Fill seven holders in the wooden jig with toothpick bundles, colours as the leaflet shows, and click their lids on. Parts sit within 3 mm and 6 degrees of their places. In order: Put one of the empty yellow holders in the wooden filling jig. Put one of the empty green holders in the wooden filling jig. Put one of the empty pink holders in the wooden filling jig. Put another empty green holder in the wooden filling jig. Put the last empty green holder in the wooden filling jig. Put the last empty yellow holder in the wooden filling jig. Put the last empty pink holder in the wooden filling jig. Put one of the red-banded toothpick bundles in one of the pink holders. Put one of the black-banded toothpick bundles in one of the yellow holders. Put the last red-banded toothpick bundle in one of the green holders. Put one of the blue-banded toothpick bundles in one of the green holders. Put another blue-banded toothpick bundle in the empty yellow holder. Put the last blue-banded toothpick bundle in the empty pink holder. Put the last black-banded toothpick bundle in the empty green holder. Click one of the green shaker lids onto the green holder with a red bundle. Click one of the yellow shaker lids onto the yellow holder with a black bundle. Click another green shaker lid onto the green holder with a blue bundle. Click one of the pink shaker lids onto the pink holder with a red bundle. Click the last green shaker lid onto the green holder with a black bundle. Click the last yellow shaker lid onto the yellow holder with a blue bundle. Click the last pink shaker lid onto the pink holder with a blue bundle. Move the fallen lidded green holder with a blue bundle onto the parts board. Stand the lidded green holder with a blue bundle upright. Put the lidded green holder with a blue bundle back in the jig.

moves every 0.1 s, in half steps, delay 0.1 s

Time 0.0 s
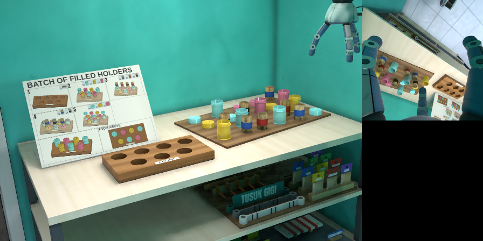C519 R615567584500600499415500447142t500418647i571541647m429541647e651476511

hold
R499492502
R499478502e500480500
R499466502502500501500e500460500
R498466504e499454502
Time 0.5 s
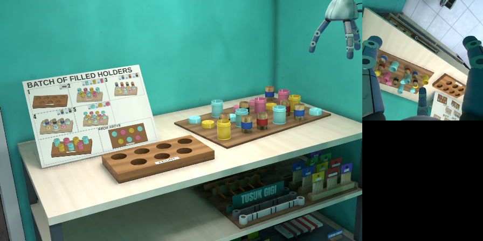C519 R615562584500600500415500447142t500418647i571541647m429541647e651472510

R499484502498500499500e498470504
R502498496
hold
hold
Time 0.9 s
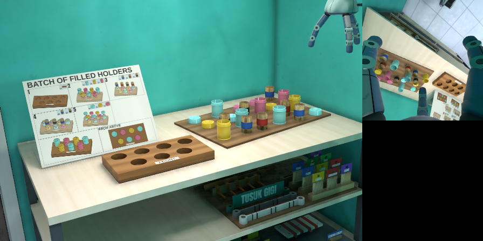C519 R615561585500600499415500447142t500418647i571541647m429541647e651468511

hold
hold
B503501499
B512503496
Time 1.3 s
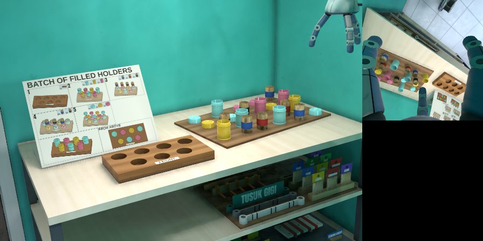C519 R615560585500600499415500447142t500418647i571541647m429541647e650468511

B525506491
B539510486
B550513483
B555514481
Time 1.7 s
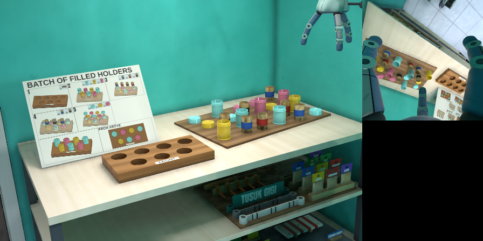C519 R607560597500600500413500450142t500418647i571541647m429541647e639468522

B554513481
B550512483
B541510486
B527507490
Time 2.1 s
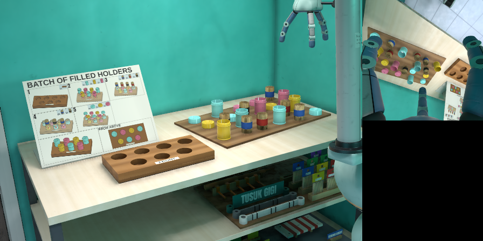C519 R595561616500600499411500455142t500418647i571541647m429541647e624468539

B512503496
hold
hold
hold
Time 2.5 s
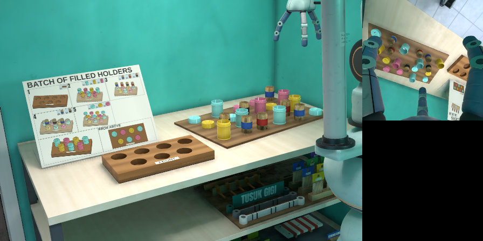C519 R594560618500600499410500456142t500418647i571541647m429541647e622468541

hold
hold
hold
hold
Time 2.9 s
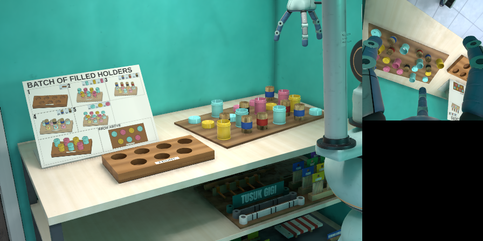C519 R594560618500600499410500456142t500418647i571541647m429541647e622468541

R496506500t500509500i492495500m508495500
R486512502t500512500i490494500m510494500
R474522503t500511500i491495500m509495500
R465534503t500508499i491495499m509495499
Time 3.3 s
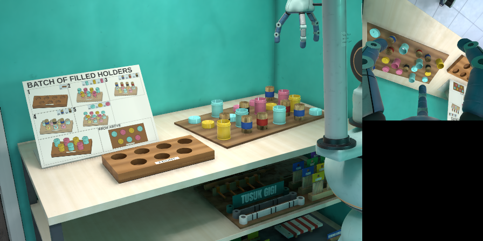C519 R591563618500600499410500456125t500430647i561535647m439535647e621469544

R456544503t500506500i491495500m509495500
R449550503t500505500i491495500m509495500
R445554503t500506500i490494500m510494500
R445554503t500507500i490494500m510494500
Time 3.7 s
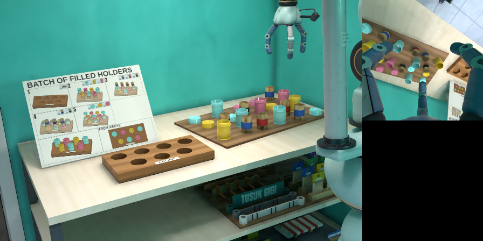C519 R580574619501600499410500456102t500437647i550529647m450529647e617470552

R447554503t500508500i490494500m510494500
R447554503t500508500i490494500m510494500
R445554503501498503500t500508500i496498500m504498500
R445552503t500508500i496498500m504498500
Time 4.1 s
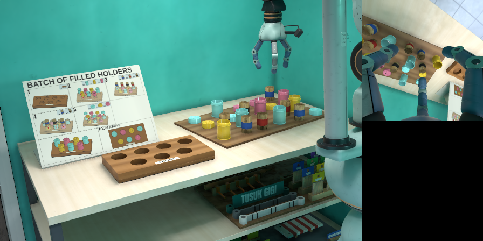C519 R568586620500600499411500455079t500448647i539522647m461522647e609474561

R445554503t500509500i497498500m503498500
R447554503t500503500i494497499m506497499
R447554503t500514497i479488494m521488494
R445552503t500504499i495497499m505497499
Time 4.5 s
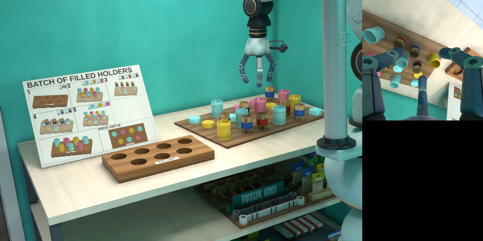C519 R556598620500600499411500455059t500457646i530518645m470518645e600479570

R445552502t500502500i505503501m495503501
R445554503
R445554503502498501500t500499501
R447554503
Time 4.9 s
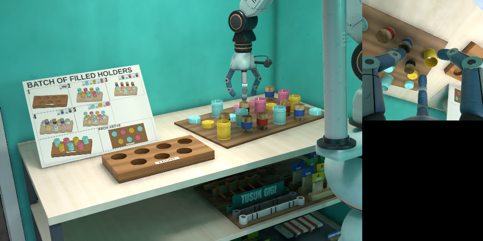C519 R544609621500600500411500454064t500459646i534520646m466520646e589487577

R449554503
R449552503
R456550503
R466544501
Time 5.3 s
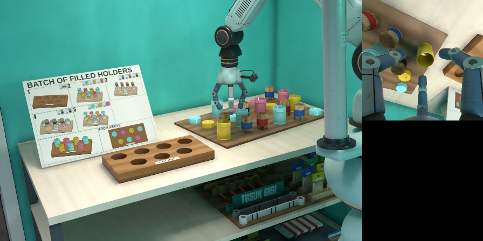C519 R533621622501600500411500454065t500459647i535520646m465520646e579496582

R479532501
R491520500
R497510501
hold
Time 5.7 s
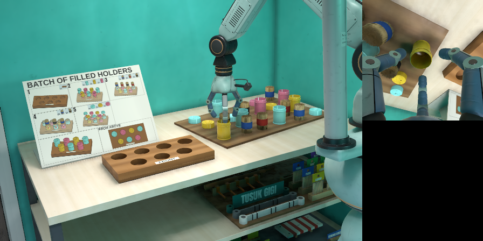C519 R531626622500600500411500454065t500459647i535520646m465520646e576500583

R500500500
hold
R500502500t500505500i496498500m504498500
R497514505
R495524509t500505500i496498500m504498500
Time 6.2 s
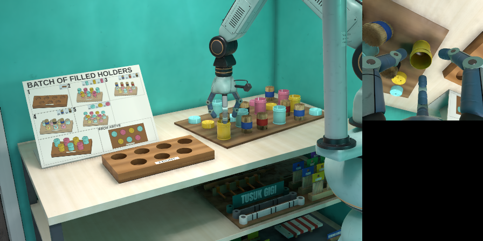C519 R530627622500600500411500454059t500463647i533519646m467519646e575501584

R496524507t500505500i496498500m504498500
R499518502t500505500i496498500m504498500
R500510500t500505500i496498500m504498500
Rt500505500i496498500m504498500
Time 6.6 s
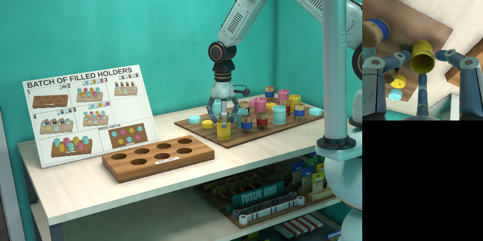C519 R530631623500600500411500454049t500469647i528517646m472517646e574503586

Rt500505500i496498500m504498500
Rt500505500i496497500m504497500
Rt500502499i499499499m502498499
Rt500506497i493496497m507495497
Rt500510496i488493495m512492495
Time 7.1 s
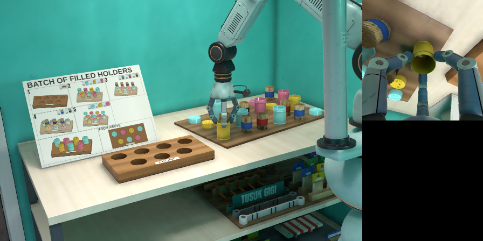C519 R530631623500600500411500454043t500472646i526515646m474516646e574503586

R500498500t500511496i487492495m514492495
R500484500
R500466500m513492495
R500438500
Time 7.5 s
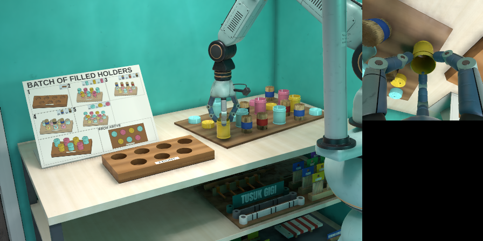C519 R530628623500600500411500454041t500473646i525515646m475515646e575501585

R499420497
R492426494
R477444488
R448466474499500502500
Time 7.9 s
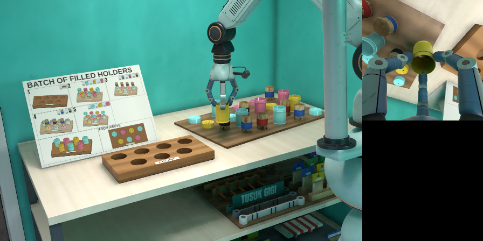C519 R528613622500600500411500454041t500473646i525515646m475515646e579494579

R421482460500500504500
R408494451502500505500
R405498448504500506500
R405500448503500508500
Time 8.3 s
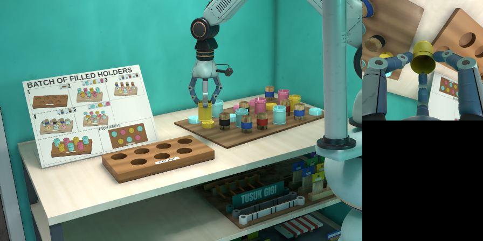C519 R509610612496600502411498454041t500473646i525515646m475515646e572497574

R406502451503500508500
R404510450503500508500
R408520451503500508500
R419536457503500508500
